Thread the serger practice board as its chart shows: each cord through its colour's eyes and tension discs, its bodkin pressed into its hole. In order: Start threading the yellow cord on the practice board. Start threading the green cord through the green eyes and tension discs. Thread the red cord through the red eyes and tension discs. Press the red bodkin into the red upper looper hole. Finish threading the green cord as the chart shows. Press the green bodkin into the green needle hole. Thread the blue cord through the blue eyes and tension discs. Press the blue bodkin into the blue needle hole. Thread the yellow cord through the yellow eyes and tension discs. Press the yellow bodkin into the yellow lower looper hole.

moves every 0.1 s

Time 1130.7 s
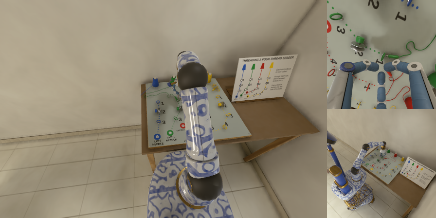C551 R529647394502599488497512599013t500485633i512507633m487507632e522560324 E493551

R502498499493485501500
R501499500496491501500
hold
hold
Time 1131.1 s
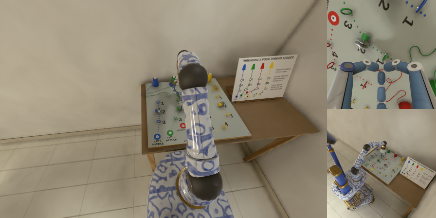C551 R530647394502599483486517598013t500485633i512507633m487507632e523562327 E493551

hold
hold
R500500499
hold
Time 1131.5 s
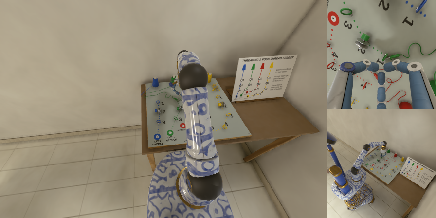C551 R530647394502599483486517598013t500485633i512507633m487507632e523562327 E493551

hold
hold
hold
hold
